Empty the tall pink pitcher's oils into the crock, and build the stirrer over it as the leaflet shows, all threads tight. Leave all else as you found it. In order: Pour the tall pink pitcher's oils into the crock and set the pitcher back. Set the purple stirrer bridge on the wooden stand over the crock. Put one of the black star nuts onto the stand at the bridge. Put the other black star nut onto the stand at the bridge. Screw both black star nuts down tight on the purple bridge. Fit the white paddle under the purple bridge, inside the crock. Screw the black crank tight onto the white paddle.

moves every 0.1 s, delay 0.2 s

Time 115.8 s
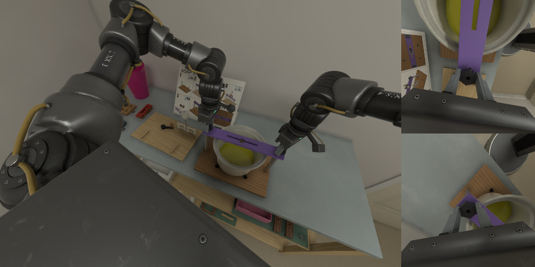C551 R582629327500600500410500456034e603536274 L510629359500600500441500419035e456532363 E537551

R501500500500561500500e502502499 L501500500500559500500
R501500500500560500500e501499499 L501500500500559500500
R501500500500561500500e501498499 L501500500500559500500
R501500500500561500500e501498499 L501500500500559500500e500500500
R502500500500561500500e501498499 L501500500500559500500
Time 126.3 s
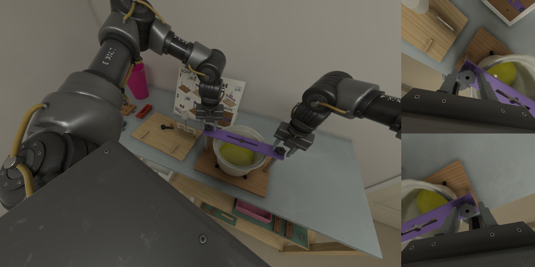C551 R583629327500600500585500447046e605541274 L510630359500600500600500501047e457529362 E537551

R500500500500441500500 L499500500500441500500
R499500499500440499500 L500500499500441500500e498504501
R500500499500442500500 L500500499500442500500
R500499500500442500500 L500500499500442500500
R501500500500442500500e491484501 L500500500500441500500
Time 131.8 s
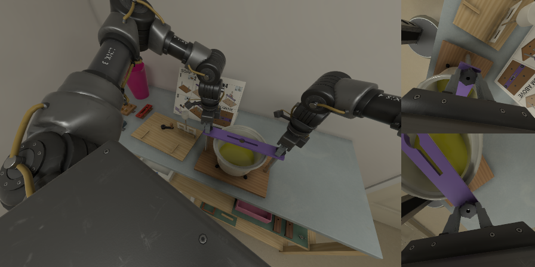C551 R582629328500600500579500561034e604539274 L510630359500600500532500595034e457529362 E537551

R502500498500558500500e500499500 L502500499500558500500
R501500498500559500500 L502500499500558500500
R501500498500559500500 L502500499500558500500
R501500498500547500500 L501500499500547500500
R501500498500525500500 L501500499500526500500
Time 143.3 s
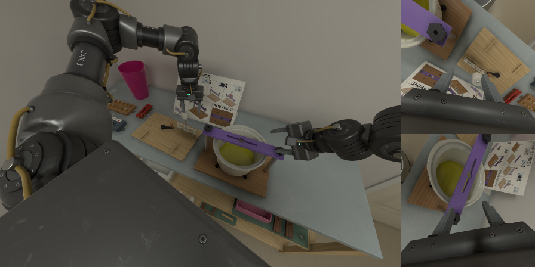C551 R570611328472576558468436570064e627525251 L489620379500600500400500499062e435531361 E537551

R496497487527474475503 L486501513500448500500e491505499
R499498485526477474500e523535477 L486501513500449500500e492498498
R502499484525480474504 L486501512500453500500e494498498
R507501483522484473500 L487500511500468501500
R509502483520487472500 L489500510500484501500
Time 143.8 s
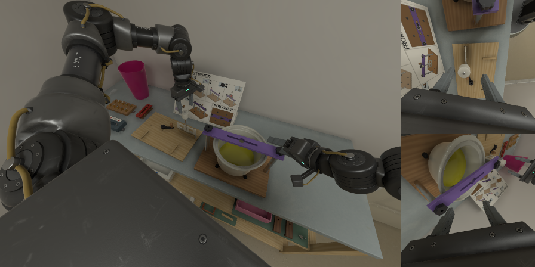C551 R568610322469559575421441514068e636533241 L482621385500600500438500422062e430533360 E537551

R509503484519489473500 L493501507
R508504484517491475500
R508503486515493479500
R507502488512494482503 L501499499501500500500
R505501492509496487500e504523483
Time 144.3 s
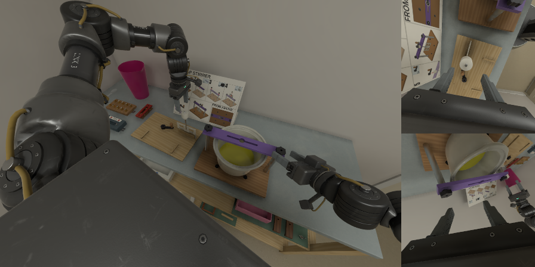C551 R572611314476546585404478484068e644552228 L478621389500600499456499410062e428533360 E537551

R502500496505498492500e501514492
R500501499e501506495
R500500500501499499500e500503498
R500500500
hold
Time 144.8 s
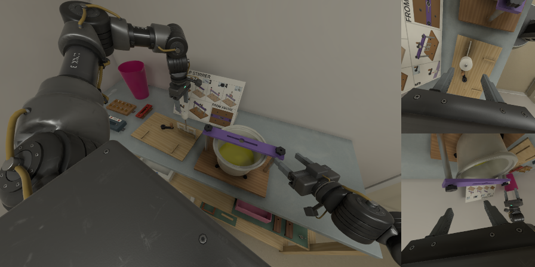C551 R574612311479539589403500477071e646563221 L478621389500600500456500410062e428533360 E537551

hold
hold
hold
hold
hold
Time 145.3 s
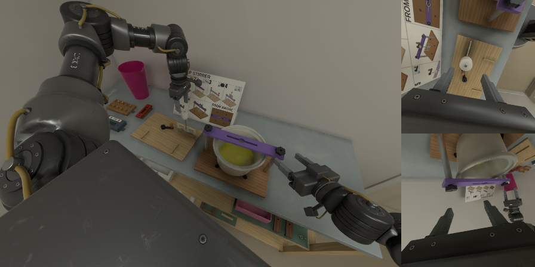C551 R574612311478539590403500476071e646563221 L478621389500600500456500410062e428533360 E537551

L502509501500502500500
L504518503500503500500
L504526503500503500500
L503527503
L501526501500501500500
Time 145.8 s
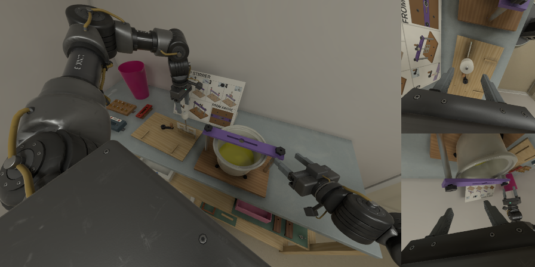C551 R574612311478539590403500476071e646563221 L479625389500600500454500411062e429535361 E537551

L500522500
L500517499
L500512500
L500506500
hold
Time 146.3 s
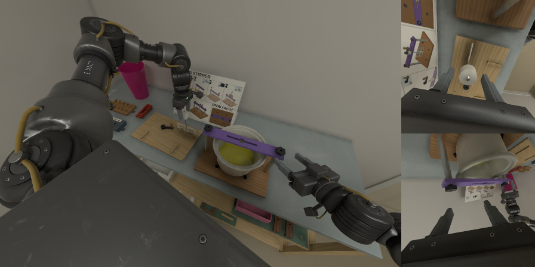C551 R574612311478539589403500476071e646563221 L480637390500600500453500412062e432541362 E537551

hold
L500499500500500500460
L500499500500500500460
L500500500500500500460
L500500499500500500460
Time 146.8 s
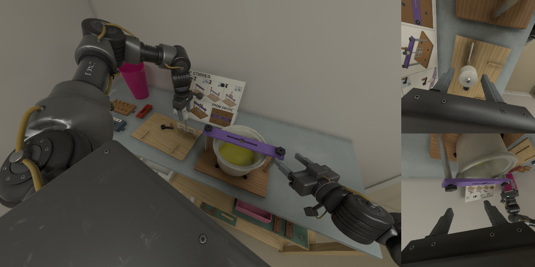C551 R574612311478539589403500476071e646563221 L479638390500600500453500412058e432542363 E537551

L500500499500500500462
hold
L500500500
hold
hold
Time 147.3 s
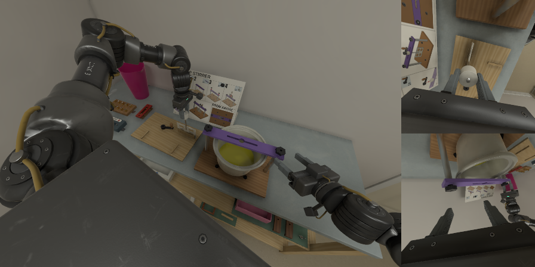C551 R574612311478539589403500476071e646563221 L479638390500600500453500412037e432542362 E537551

L500494500
L500486500
L500476500
L502468499
L511460498e504477497
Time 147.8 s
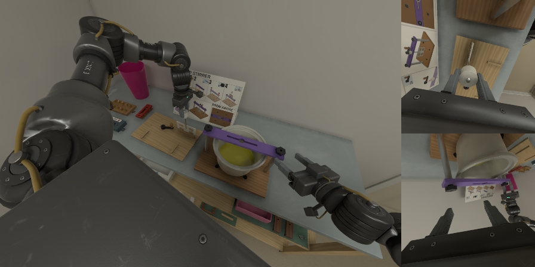C551 R574612311478539589403500476071e646563221 L479635390500600500453500412037e432541362 E537551

L521455497500499500500e514474498
L529451497e522471498
L532450496500498500500e527463495
L534452495e529463493
L534454492500499500500e530462490
